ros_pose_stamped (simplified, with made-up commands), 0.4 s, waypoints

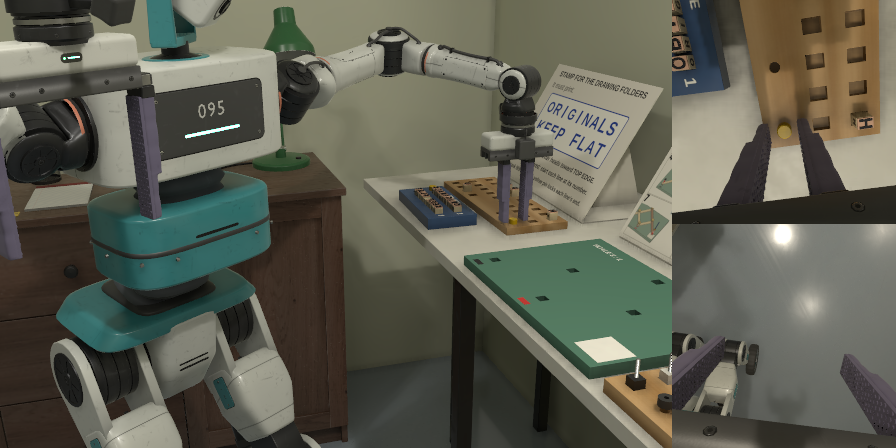R 417 -344 287, 0 0 -100, 0 -100 0, 128. L 321 577 35, 0 0 -100, 55 84 0, 30. Base. Camera 1031 -629 500, -67 67 -33, 71 70 -3
right_pose: {position: {x: 0.4169, y: -0.3443, z: 0.2873}, orientation: {x: 1.000, y: 0.000, z: 0.000, w: 0.000}}
right_gripper: {position: 0.1280}
left_pose: {position: {x: 0.3209, y: 0.5766, z: 0.0347}, orientation: {x: 0.286, y: 0.958, z: 0.000, w: 0.001}}
left_gripper: {position: 0.0299}
base: {forward: 0.0000, left: 0.0000, turn_left: 0.000}

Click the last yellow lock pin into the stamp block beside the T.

right_pose: {position: {x: 0.4168, y: -0.3445, z: 0.2874}, orientation: {x: 1.000, y: 0.000, z: 0.000, w: 0.000}}
left_pose: {position: {x: 0.3208, y: 0.5765, z: 0.0309}, orientation: {x: 0.286, y: 0.958, z: 0.001, w: 0.001}}
left_gripper: {position: 0.0000}
